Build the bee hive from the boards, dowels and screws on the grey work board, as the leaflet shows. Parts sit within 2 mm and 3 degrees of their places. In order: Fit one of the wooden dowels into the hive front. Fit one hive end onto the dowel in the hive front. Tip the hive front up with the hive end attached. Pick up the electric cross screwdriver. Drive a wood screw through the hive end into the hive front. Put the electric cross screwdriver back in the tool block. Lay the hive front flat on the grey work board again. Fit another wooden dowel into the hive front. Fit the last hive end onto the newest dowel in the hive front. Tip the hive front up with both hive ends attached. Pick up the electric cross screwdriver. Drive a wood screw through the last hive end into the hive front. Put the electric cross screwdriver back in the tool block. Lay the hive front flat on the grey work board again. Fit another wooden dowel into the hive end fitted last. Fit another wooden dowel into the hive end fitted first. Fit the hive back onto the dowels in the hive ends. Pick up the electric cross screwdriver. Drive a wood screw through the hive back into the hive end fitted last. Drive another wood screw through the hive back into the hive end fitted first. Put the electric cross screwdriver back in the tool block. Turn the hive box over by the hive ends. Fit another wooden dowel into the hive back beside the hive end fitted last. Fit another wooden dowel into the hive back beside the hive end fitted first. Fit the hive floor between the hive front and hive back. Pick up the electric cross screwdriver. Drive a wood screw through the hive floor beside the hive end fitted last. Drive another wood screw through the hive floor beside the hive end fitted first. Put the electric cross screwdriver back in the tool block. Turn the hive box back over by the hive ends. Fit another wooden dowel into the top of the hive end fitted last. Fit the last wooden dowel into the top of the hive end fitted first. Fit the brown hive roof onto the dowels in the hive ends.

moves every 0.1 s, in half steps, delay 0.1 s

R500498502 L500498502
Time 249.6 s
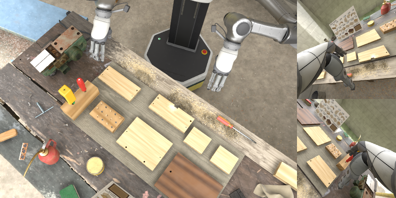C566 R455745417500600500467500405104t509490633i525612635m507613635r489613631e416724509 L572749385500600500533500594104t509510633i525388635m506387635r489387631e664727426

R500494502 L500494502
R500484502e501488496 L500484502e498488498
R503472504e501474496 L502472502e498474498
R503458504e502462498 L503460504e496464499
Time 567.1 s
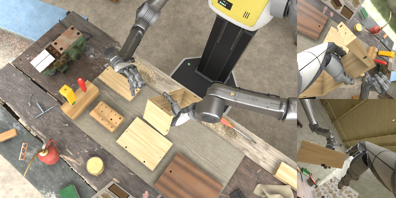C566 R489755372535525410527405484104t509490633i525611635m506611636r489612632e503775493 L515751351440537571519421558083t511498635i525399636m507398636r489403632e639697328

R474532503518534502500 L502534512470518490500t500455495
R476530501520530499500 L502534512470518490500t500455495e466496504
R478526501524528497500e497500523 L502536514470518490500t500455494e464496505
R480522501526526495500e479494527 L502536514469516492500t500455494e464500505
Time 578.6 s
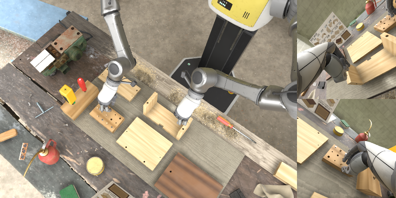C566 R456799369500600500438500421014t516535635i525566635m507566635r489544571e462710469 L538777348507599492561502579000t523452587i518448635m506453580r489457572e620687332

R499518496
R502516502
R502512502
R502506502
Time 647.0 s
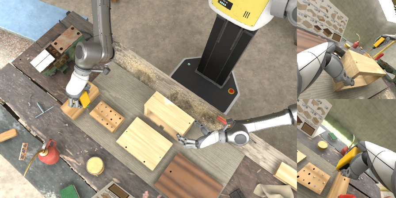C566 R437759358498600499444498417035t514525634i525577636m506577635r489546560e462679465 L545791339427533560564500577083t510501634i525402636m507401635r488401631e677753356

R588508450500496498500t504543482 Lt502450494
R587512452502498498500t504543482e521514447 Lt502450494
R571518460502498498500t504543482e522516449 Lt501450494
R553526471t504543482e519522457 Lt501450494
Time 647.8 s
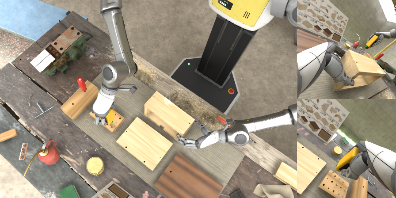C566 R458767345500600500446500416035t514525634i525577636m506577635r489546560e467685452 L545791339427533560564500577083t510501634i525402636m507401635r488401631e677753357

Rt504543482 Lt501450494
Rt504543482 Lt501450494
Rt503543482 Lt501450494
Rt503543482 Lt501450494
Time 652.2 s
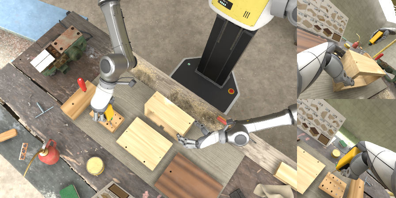C566 R459754346501600498446499416035t514525634i526576636m507577635r489546561e466679455 L545791339427532561564500577083t510501634i526402636m507401635r489401631e677753357

R554400499t502543482e513440494 Lt499451494
R564408500t502543482e517444490 Lt499451494
R581426500t502543482 Lt499451494
R597450499t502543482 Lt499450494
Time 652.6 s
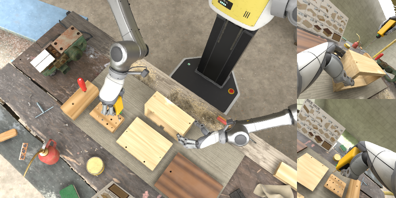C566 R474733345501600498446499416035t514525634i526576636m507577635r489546561e469664455 L545791339427532561564500577083t510501634i526402636m507401635r489401631e677753357

R607474498t502543482 Lt499451494
R611490498t502543482e525488460 Lt499451494
R611498500t502543482e529490456 Lt499451494
R611496500t502543482e532492451 Lt499451494
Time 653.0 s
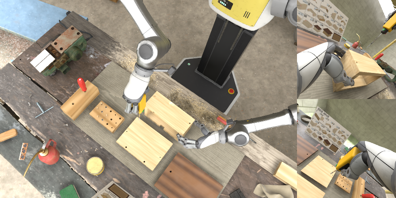C566 R495730345501600498446499416035t514525634i526576636m507577635r489546561e472661450 L545791339427532561564500577083t510501634i526402636m507401635r489401631e677753357

R611496500t502543482e536494449 Lt499451494
R609496500t502543482e541492446 Lt499451494
R609496500t502543482e543494446 Lt499451494
R609496500t502543482e547496445 Lt499451494
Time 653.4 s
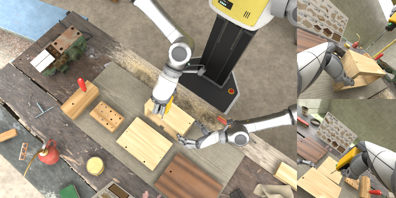C566 R521730344501600498446499416035t514525634i526576636m507577635r489546561e482658437 L545791339427532561564500577083t510501634i526402636m507401635r489401631e677752357

R611496500t502543482e553496445 Lt499451494
R603500501t502543482e554500447 Lt499451494
R585512501t502543482e546508454 Lt499451494
R559520502t502543482e534512465 Lt499451494
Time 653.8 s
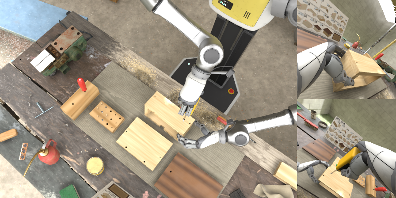C566 R542731343501600498446499416035t514525634i526576636m507577635r489546561e491658428 L545791339427532561564500577083t510501634i526402636m507401635r489401631e677753356

R527520505t502543482 Lt499451494
R504512503t502543482 Lt499451494
Rt502543482 Lt499451494
Rt502543482 Lt499451494i497527498
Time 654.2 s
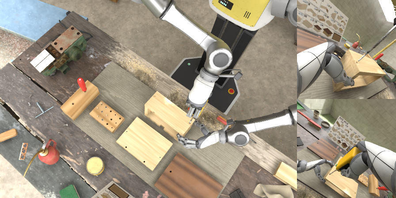C566 R547735343501600498446499416035t514525634i526576636m507577635r489546561e495660423 L545791339427532561564500577083t510501634i526402636m507401635r489401631e677753356

Rt502543482 Lt499451494
R501496504t502543482 Lt499451494
Rt502543482 Lt499451494
Rt502543482 Lt499451494
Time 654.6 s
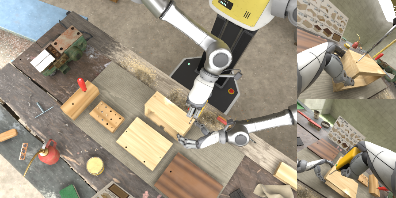C566 R547735343501600498446499416035t514525634i526576636m507577635r489546561e495660423 L545791339427532561564500577083t510501634i525402636m507401635r489401631e677753357

R501500506500498502500t502543482 Lt499451494
R503502506t502543482 Lt499451494
R501504506t502543482 Lt499451494
R501506504t502543482 Lt499451494
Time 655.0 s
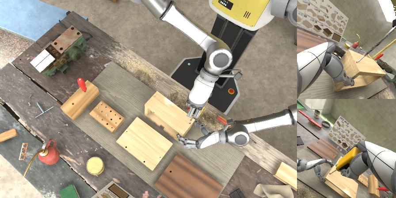C566 R547736343500600499447499415035t514525634i526576636m507577635r489546561e495660423 L545791339427532561564500577083t510501634i525402636m507401635r489401631e677753357

R501508504t502543482 Lt499451494i499528498
R501510504t502543482 Lt499451494
R499516506t502543482 Lt499451494
R499522504t502543482 Lt499451494
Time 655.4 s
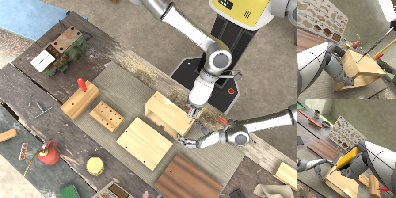C566 R548737343501600498447498415035t514525634i526576635m507577635r489546561e495662423 L545791339427532561564500577083t510501634i526402636m507401635r489401631e677753357

R497528504t502543482 Lt499451494
R500512502t502543482 Lt499451494r499509501
R501502506t502543482 Lt499451494i498527498
Rt502543482 Lt499451494
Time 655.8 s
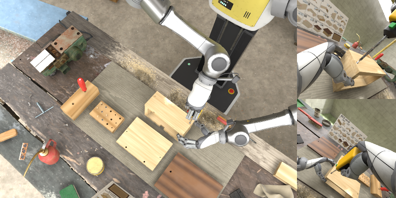C566 R547742343500600499447499415035t514525634i526576636m507577635r489546561e495664422 L545791339427532561564500577083t510501634i526402636m507401635r489401631e677752356

Rt502543482 Lt499451494r500508500
Rt502543482 Lt499451494
Rt502543482 Lt499451494
R500502502t502543482 Lt499451494
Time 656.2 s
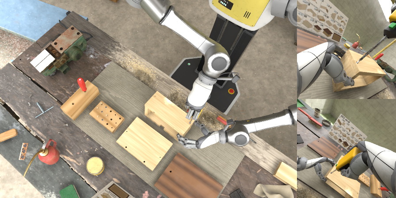C566 R547742343501600499447499415035t514525634i526576635m507577635r489546561e495664422 L545791339427532561564500577083t510501634i526402636m507401635r489401631e677753356

R500508502t502543482 Lt498451494
R501514504t502543482 Lt498451494
R499518504t502543482 Lt498451494
R499522504t502543482 Lt498451494
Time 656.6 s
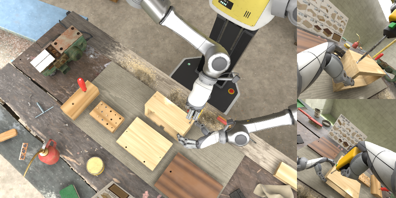C566 R547742343500600498447499415035t514525634i526576635m507577635r489546560e495665422 L545791339427532561564500577083t510501634i525402636m507401635r489401631e677753356

R499526504t505544482 Lt498451494i498528498
R499528504t505544482 Lt498451494m500516499
Rt505544482 Lt498451494
Rt505544482 Lt498451494
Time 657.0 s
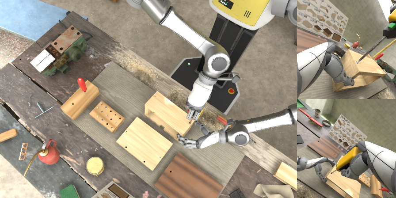C566 R547742343500600498447498415035t514525634i526576635m507576635r489546560e495666422 L545791339427532561564500577083t510501634i525401636m507401636r489401631e676753356

Rt505544482 Lt498451494
Rt505544482 Lt498451494
Rt505544482 Lt498451494
Rt505544482 Lt498451494
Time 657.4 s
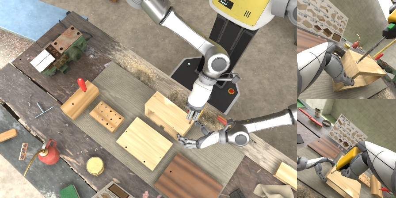C566 R547743343500600498447499415035t514525634i526576635m507576635r489546560e495666422 L545791339427532561564500577083t510501634i525402636m507401636r489401631e676753356

R499526504t505544482 Lt498451494
R497526504t505544482 Lt498451494
R497528506t505544482 Lt498451494
Rt505544482 Lt498451494
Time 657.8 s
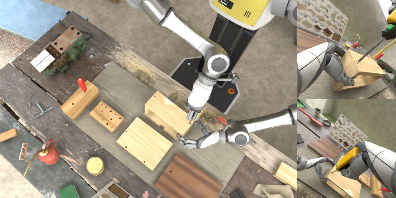C566 R547743343500600498448499415035t514525634i527576635m507576635r489546560e495666422 L545791339427532561564500577083t510501634i525402636m507401636r489401631e676753356

R497528504t505544482 Lt498451494
R495528505t505544482 Lt498451494
Rt505544482 Lt498451494
R497528506t505544482 Lt498451494
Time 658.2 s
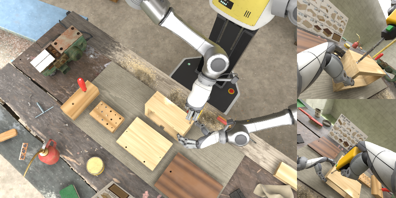C566 R547744343501600498448499415035t514525634i527576635m507576635r489546560e495667422 L545791339427532561564500577083t510501634i525401636m507401636r489401631e676753356

R497528506t505544482 Lt497451494
Rt505544482 Lt497451494
Rt505544482 Lt497451494
Rt505544482 Lt497451494
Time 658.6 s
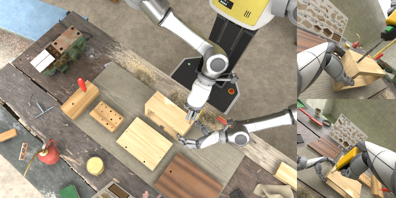C566 R547744343501600498448499415035t514525634i527576635m507576635r489546560e494667422 L545791339427532561564500577083t510501634i525402636m507401636r489401631e676753356

Rt505544482 Lt497451494
Rt505544482 Lt497451494
R497526504t505544482 Lt497451494
Rt505544482 Lt497451494
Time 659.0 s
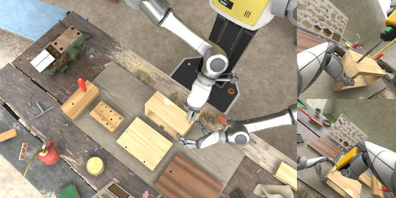C566 R547744343501600498448499415035t514525634i527576635m507576635r489546560e494667422 L545791339427532561564500577083t510501634i525402636m507401636r489401631e676752356

R497528506t505544482 Lt497451494
Rt505544482 Lt497451494
Rt505544482 Lt497451494
R497528504t505544482 Lt497451494
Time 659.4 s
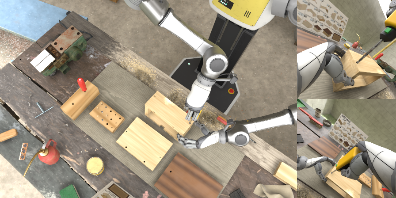C566 R547745343501600498448499415035t514525634i527576635m507577635r489546560e494667422 L545791339427532561564500577083t510501634i525402636m507401636r489401631e676752356

R497528504t505544482 Lt497451494
R497528506t505544482 Lt497451494
R497528506t505544482 Lt497451494
Rt505544482 Lt497451494r501508500
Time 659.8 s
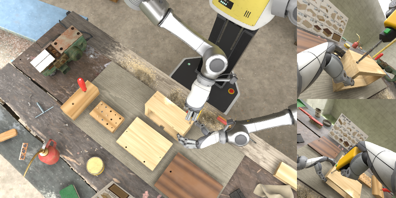C566 R547745343501600498448499415035t514525634i527576635m508577635r489546560e494668422 L545791339427532561564500577083t510501634i525402636m507401636r489401631e676752356

Rt505544482 Lt497451494
Rt505544482 Lt497451494
Rt505544482 Lt497451493r500508500
Rt505544482 Lt497451493
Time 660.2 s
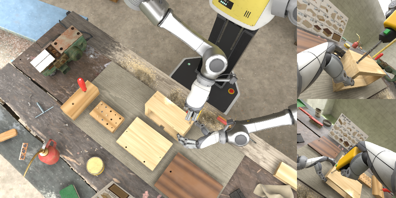C566 R547745343501600498448499414035t514525634i527576635m508577635r489546560e494668422 L545791339428532561564500577083t510501634i525402636m507401636r489401631e676752356

R497526504t505544482 Lt497451494
R499528504t505544482 Lt497451494
Rt505544482 Lt497451494
R497528506t505544482 Lt497451494
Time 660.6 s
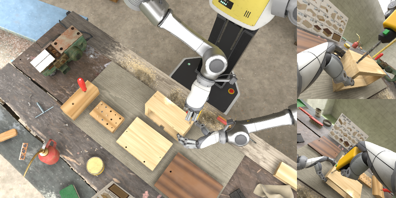C566 R547746343501600498449499414035t514525634i527575635m508577635r489546560e494668422 L545791339428532561564500576083t510501634i525402636m507401636r489400631e676752356

R497530506t505544482 Lt497451494
Rt505544482 Lt497451494
Rt505544482 Lt497451494
Rt505544482 Lt497451494
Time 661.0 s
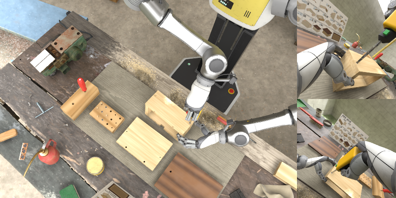C566 R547746343501600498449498414035t514525634i527575635m508577635r489546560e494668422 L545791339428532561565500576083t510501634i525402636m507401636r489400631e676752356

Rt505544482 Lt496451494
Rt505544482 Lt496451494
Rt505544482 Lt496451494i499528498
Rt505544482 Lt496451494
Rt505544482 Lt496451494
R497528504t505544482 Lt496451494
R497514504t505544482 Lt496451494
R497496506t505544482 Lt497451494
R499480504t505544482 Lt497451494
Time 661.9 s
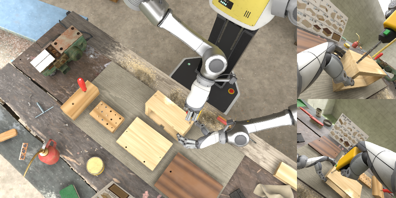C566 R547745344501600499448499414035t514525634i527576635m508577635r489546561e494668422 L545791339428532561565500576083t510501634i526402636m508401636r489401631e676752356

R501468504t505543482 L501496504498498500500t497451494
R501466506t505543482 Lt497451494
R501476506t505544482 Lt497451494
R501488504t505544482 Lt497451494
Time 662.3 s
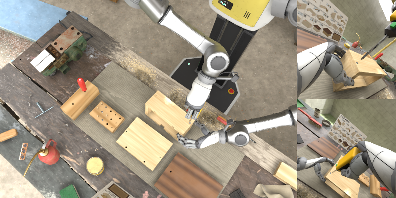C566 R547741344501600499447499415035t514525634i526576635m507577635r489546561e494665423 L545791339428533561565500576083t510501634i526402636m508401636r489401631e677752356

Rt505544482 Lt497451494
Rt505544482 Lt497451494
Rt505544482 Lt497451494
Rt505544482 Lt497451494
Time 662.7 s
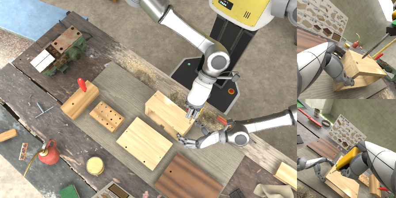C566 R547740344500600499447499415035t514525634i526576635m507577635r489546561e494664423 L545791339428533561565500576083t510501634i526402636m508401636r489401631e677752356

Rt504544482 Lt497451494
Rt504544482 Lt497451494
R499498504t504544482 Lt497451494
Rt504544482 L500498502t497451494
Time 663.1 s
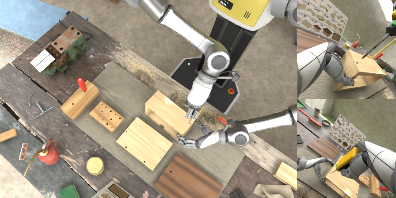C566 R547740344500600499447499415035t514525634i526576635m507577635r489546561e494664423 L545791339428533561565500576083t510501634i526402636m508401636r489401631e677752356

Rt504544482 Lt497451494
Rt504544482 Lt497451494
Rt504544482 Lt497451494
R487488508t504543482 Lt498451494i497527498
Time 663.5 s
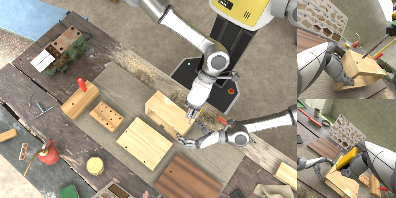C566 R546740344500600499447499415035t514525634i526576635m507577635r489546561e494665423 L545791339428533561565500576083t510501634i526402636m508401636r489401631e677752356

R464474515t504543482e477482525 Lt498451494
R436472522t504544482e461480541 Lt498451494
R415484529t504544482e447492555 Lt498451494
R401494533t504543482e442504562 Lt498451494
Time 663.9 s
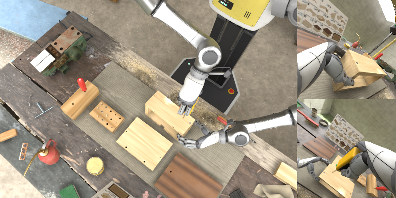C566 R534736347500600498447499415035t514525634i526576635m507577635r489546561e486661432 L545791339428533561564500576083t510501634i525402636m507401636r489401631e677752356

R399496533t504543482e444504566 Lt498451494
R399496531t503543482e450504565 Lt498451494
R399496533500502500500t503543482e454504567 Lt498451494
R399496533t503543482e458502568 Lt498451494
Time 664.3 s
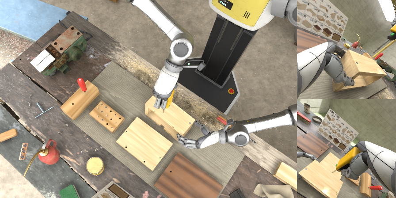C566 R512736354501600499447499415035t514525634i526576635m507577635r489546561e474662447 L545791339428533561564500576083t510501634i525402636m507401636r489401631e677752356

R401496533t503543482e464504565 Lt498451494
R401496531t503543482e468506563 Lt498451494
R401496531t503543482e472504562 Lt498451494
R401496533t503543482e476504560 Lt498451494
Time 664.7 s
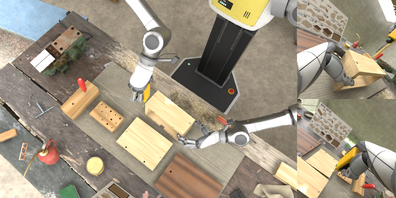C566 R490736360501600499446499416035t514525634i526576635m507577635r489546561e466662462 L545791339428533561564500576083t510501634i525402636m507401636r489401631e677752356

R401496533t503543482e479504557 Lt498451494
R401504531t503543482e482508551 Lt498451494m499516498
R405516531t503543482e485514542 Lt497451494
R413534528t503543482e486526532 Lt497451494
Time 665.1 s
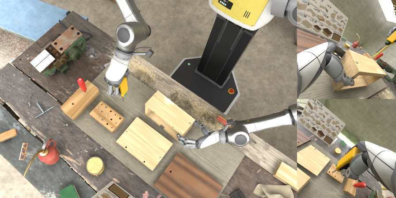C566 R468738367501600499447499415035t514525634i526576635m507577635r489546561e462664474 L545791339428533561564500576083t510501634i525402636m507401636r489401631e677752356

R425556526498502502500t503543482e486538520 Lt497451494
R436572522t503543482e487548512 Lt497451494
R446582519t502543482e490552501 Lt497451494
R458582516t502543482 Lt497451494
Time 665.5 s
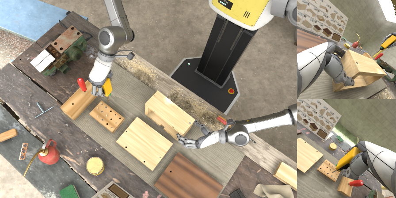C566 R453754371500600499446499416035t514525634i526576635m507577635r489546561e459673478 L545791339428533561564500577083t510501634i525402636m507401636r489401631e677752356

R473572510t502543482 Lt497451494i499527498
R485554508t502543482 Lt497451494
R497530504t502543482 Lt497451494
R502512502t502543482 Lt497451494
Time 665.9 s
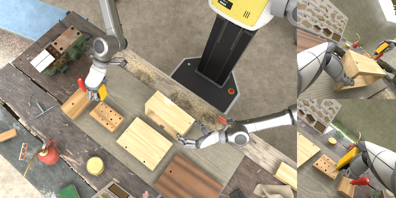C566 R449767373500600498446499416035t514525634i526576635m507577635r489546561e458681478 L545791339428533561564500577083t510501634i526402636m507401636r489401631e677752356

Rt502543482 Lt497451494
Rt502543482 Lt497451494
Rt502543482 Lt497451494
Rt502543482 Lt497451494
